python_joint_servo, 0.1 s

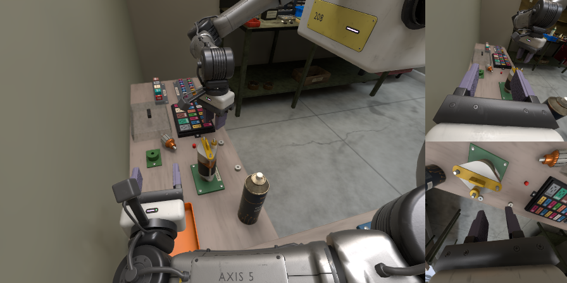R joints 55 19 -79 110 58 -99 54, 394 -4 210, 0 0 -100, 53 -85 0, 35. L joints 56 41 -76 60 -14 78 -110, 571 209 268, -12 -99 0, -99 12 0, 62. Torso joints 523. Base. Camera 542 468 591, -21 -69 -69, -96 27 3
right.servo_j([0.962, 0.325, -1.382, 1.923, 1.019, -1.734, 0.934])
right.gripper.move(0.035)
left.servo_j([0.981, 0.710, -1.324, 1.053, -0.242, 1.362, -1.919])
left.gripper.move(0.062)
torso.move(0.523)
base.move(0.000, 0.000, 0.000)

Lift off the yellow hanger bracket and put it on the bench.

right.servo_j([1.045, 0.245, -1.367, 1.845, 1.090, -1.758, 1.105])
left.servo_j([0.982, 0.710, -1.324, 1.054, -0.242, 1.361, -1.918])
